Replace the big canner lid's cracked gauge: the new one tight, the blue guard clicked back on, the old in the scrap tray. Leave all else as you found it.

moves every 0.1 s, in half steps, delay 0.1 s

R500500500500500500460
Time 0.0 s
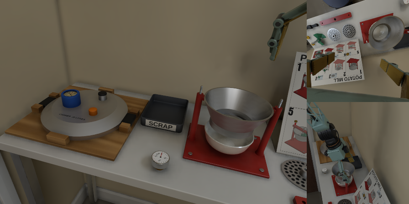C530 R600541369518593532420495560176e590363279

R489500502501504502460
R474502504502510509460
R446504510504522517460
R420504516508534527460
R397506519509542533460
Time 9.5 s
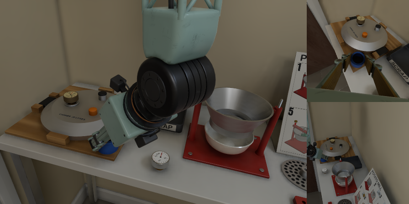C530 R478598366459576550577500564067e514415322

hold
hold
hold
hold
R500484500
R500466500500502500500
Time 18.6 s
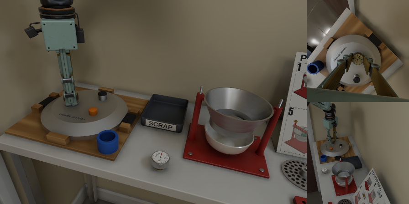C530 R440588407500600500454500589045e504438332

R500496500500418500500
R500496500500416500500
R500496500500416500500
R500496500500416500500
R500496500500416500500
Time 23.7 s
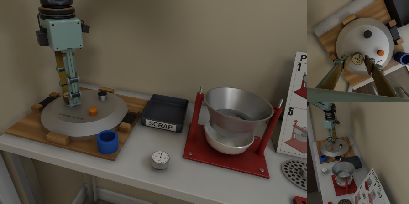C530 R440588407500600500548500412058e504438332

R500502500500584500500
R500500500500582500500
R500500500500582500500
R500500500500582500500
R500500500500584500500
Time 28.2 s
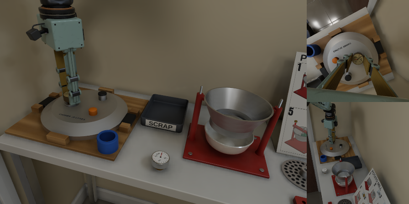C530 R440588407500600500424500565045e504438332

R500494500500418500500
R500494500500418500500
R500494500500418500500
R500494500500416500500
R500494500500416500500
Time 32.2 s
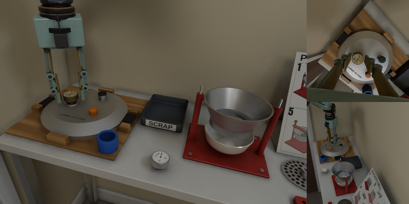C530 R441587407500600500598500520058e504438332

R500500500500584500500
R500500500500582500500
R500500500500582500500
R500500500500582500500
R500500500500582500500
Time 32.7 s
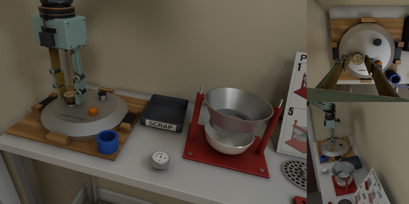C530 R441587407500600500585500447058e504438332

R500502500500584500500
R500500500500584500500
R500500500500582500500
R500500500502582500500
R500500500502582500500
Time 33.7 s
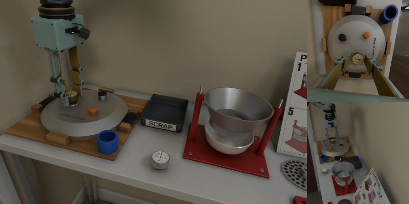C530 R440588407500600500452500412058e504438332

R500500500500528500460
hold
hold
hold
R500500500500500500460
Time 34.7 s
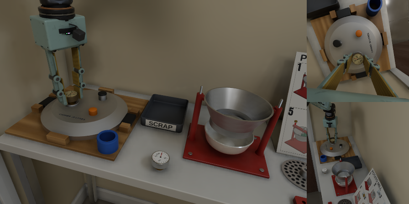C530 R440588407500600500446500416045e503438332

R500500500500416500500
R500500500500416500500
R500500500500418500500
R500500500500418500500
R500500500500416500500
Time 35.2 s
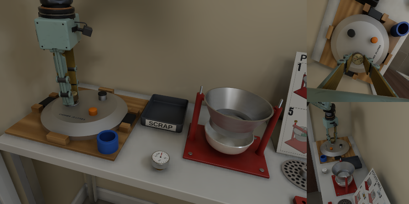C530 R440588407500600500517500401045e504438332

R500500500500416500500
R500498500500416500500
R500498500500418500500
R500498500500418500500
R500498500500416500500
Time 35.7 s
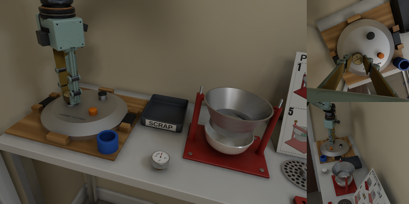C530 R440588407500600500580500440045e504438332

R500498500500416500500
R500498500500418500500
R500498500500418500500
R500498500500416500500
R500498500500416500500
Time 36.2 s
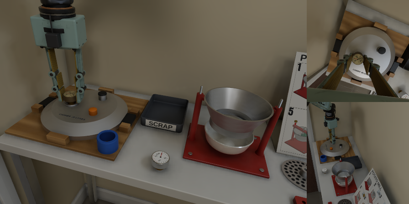C530 R440587407500600500599500511045e504438332

R500498500500416500500
R500498500500418500500
R500498500500418500500
R500498500500416500500
R500498500500416500500
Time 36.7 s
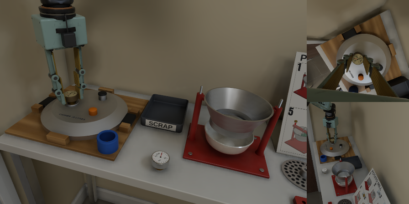C530 R440587407500600500565500576045e504438332

R500496500500418500500
R500496500502418500500
R500496500502416500500
R500496500500416500500
R500496500500416498500
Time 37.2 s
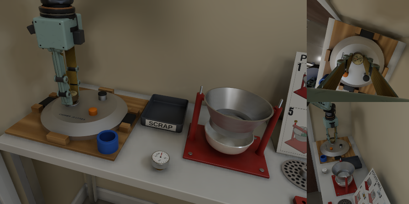C530 R440587407500600500495500600045e504438332

R500496500502418500500
R500496500500418500500
R500496500500416500500
R500496500502416500500
R500496500502416500500
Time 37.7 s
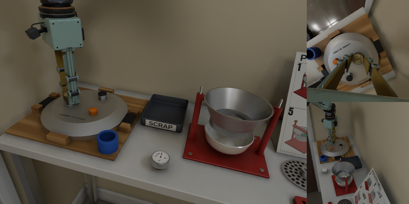C530 R440587407500600500428500569045e504438332

R500496500500418500500
R500496500500418500500
R500496500500418500500
R500494500500416500500
R500494500500416500500
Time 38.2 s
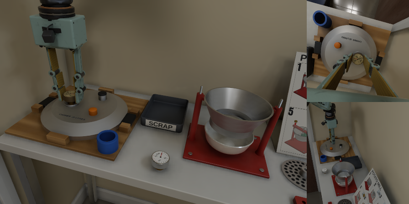C530 R440587407500600500400500501045e504438332

R500494500500418500500
R500494502500436500500
R500494502500466500500
hold
hold
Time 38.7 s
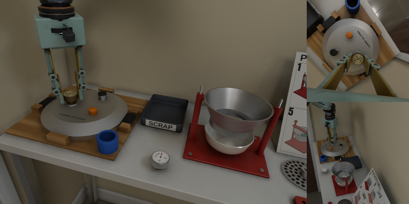C530 R440587407500600500413500450045e504438332

R500494500500502500513
hold
hold
hold
R502502499500500500500
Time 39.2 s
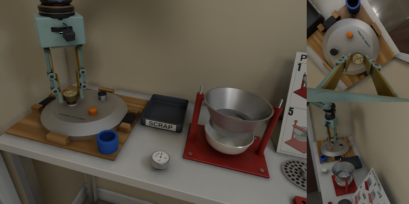C530 R440586407500600500413500451058e504437331

hold
R500502500500504500500
R500502500500534500500
R500502500500566500500
R500500500500582500500
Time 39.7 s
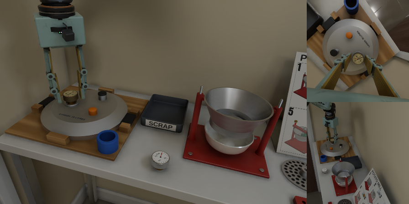C530 R440587407500600500406500465058e504437332

R498502500500586500500
R500502500500586500500
R500500500500584500500
R500500500500584500500
R500502500500584500460
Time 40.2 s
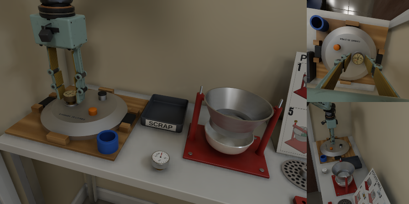C530 R440587407500600500408500540058e504438332

R500502500500564500460
R500500502500532500460
R500500500500508500460
R500500500500498500490
R500500500500498500490
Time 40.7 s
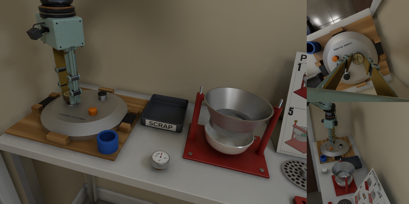C530 R440587407500600500430500571045e504438332

R500500500500498500490
R500500500500478500500
R500500500500446500500
R500498500500422500500
R500498500500414500500
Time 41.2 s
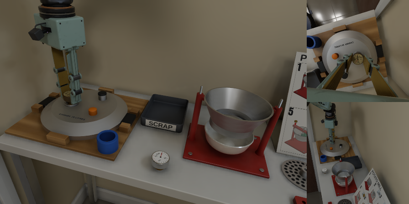C530 R440587407500600500414500551045e504438332

R500498500500414500500
R500496500500416500500
R500496500500416500500
R500496500500414500500
R500496500500424500500
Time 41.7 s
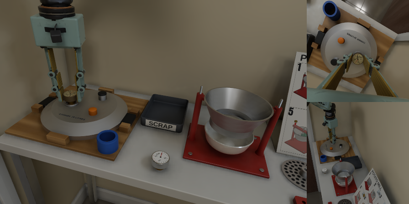C530 R440587407500600500403500476045e504438332

R500496500500456500500
hold
hold
hold
R500490500
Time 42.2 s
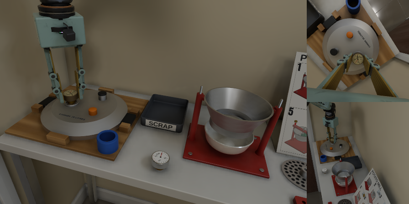C530 R440587407500600500413500451045e504438332

R500480500
R504458499
R512444501
R537448500500504500500
R563464504500506500500
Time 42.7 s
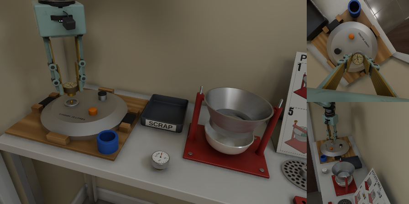C530 R443577407500600501412500452045e507430329

R589490504498508500500
R606502504498510500500
R612514503498512500500
R612512505499512498500
R612512505499512496500
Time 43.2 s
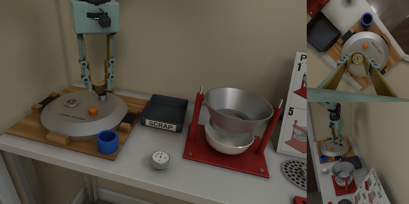C530 R470577409498600501408499460045e522419331

R612512505499512496500
R612514505499514498500
R612514505499514498500
R612512505499514498500
R610512503499512496500
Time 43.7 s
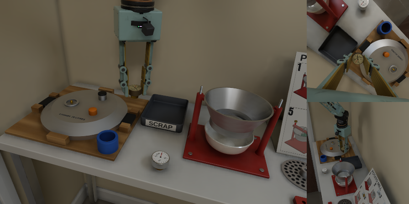C530 R498581410498600500404499471045e538413335

R606512504499512496500
R598512504499512496500
R577508503499510498500
R551504503500508498500
R522502501
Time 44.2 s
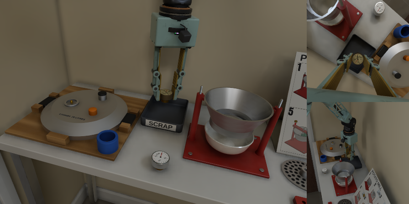C530 R521583411499600500402499481045e550411338

R506500499
hold
hold
R498524500
R498550500
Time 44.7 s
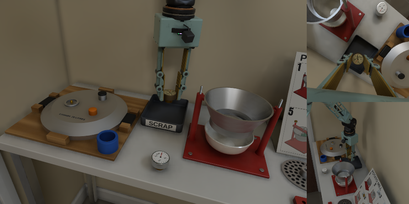C530 R521585411500600500402500481045e550411339

R498570500
R500564500
R500546500
R500526500
R500508498
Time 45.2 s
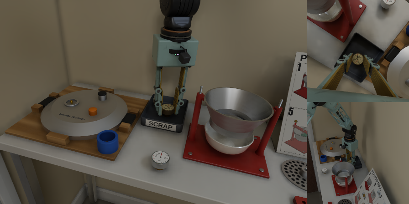C530 R521599411500600500402500481045e547420345

R500504500
hold
hold
R500504500500500500519
hold
hold
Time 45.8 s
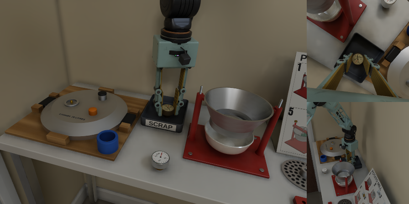C530 R521599411500600500402500481045e547420345

hold
hold
hold
hold
hold
R500484500
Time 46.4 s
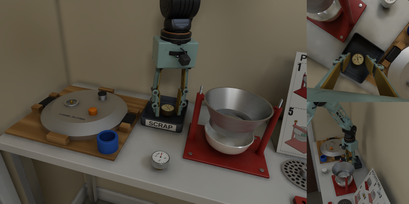C530 R521599411500600500402500481064e547420345

R500466500
R499440494
R495430485500498500500
R489438460500496500500
R485462433498494500500
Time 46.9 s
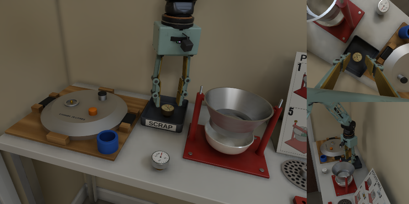C530 R520585408500600501402500480064e549410337

R478488409498492500500
R476500398498490500500
R476506392498490500500
R480506391496490499511
R487506388496490499500
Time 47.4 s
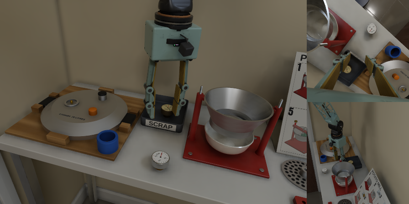C530 R515585382500600502404500472065e544400324

R493508390496490499500
R498508393496490499500
R498506401496492501500
R500504422496494501500
R499504451496496499500
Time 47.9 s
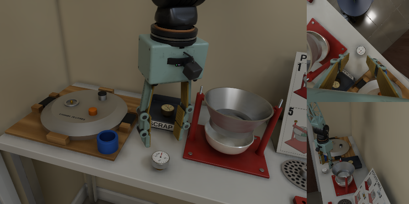C530 R514586356500600502406500465075e539393314

R499502477
hold
hold
hold
hold
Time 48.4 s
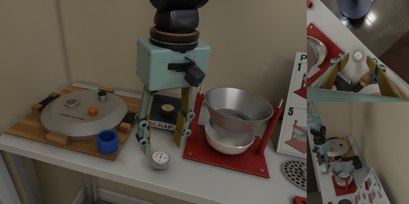C530 R514586353500600501407500464075e538393313

hold
hold
R498518500500498500489
R499536498
R498552500
R498554500
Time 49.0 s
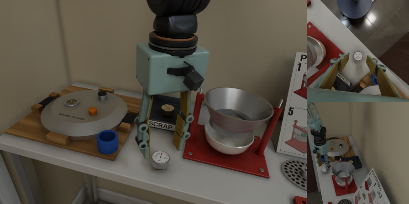C530 R514591353501600500407500463075e536398317

R498544500
R500532498
R500512498
R500506500
hold
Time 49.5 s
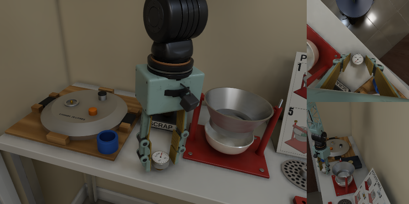C530 R513600353500600500407500463064e533403321

R500500500500500500460
R500500500500500500460
R500500500500500500460
R500500500500500500490
R500500500500500500490
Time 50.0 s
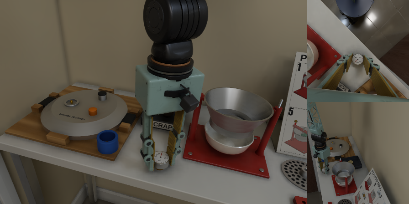C530 R513600353500600500407500463045e533403321

R500500500500500500490
hold
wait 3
R500484500
R500464502
R500434502
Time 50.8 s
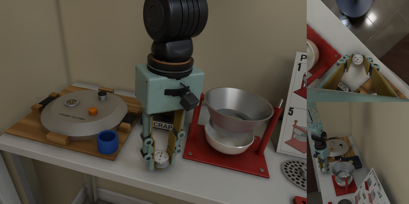C530 R513596353500600500407500463045e534400319

R495414505
R481416512498498500500
R461434528498496500500
R438466547498496500500
R421484560500494500500
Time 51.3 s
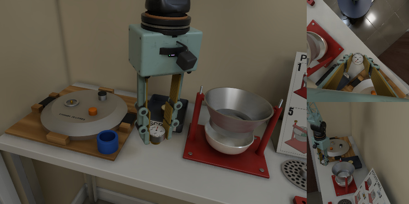C530 R506579358501600500408500461045e537391310

R410498570501494502500
R408500569501494502500
R408500569503494503500
R408500569503494503500
R408500569503494505500
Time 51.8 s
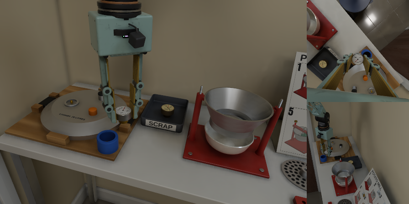C530 R483578375502600499410501456045e526402316

R408500569503496505500
R408500569503496505500
R408500569503496503500
R408500569503496503500
R408502569505496505500
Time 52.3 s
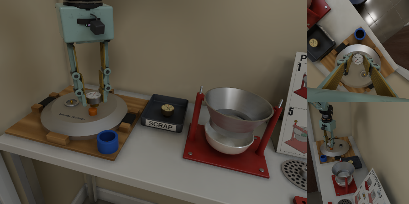C530 R459577393502600498412501453045e514418324

R412502568505496505500
R418500561
R436500547503498503500
R458502529
R480502516
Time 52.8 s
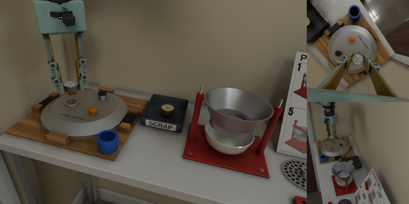C530 R441577406502600499413501451045e505433329

hold
hold
hold
hold
hold
hold
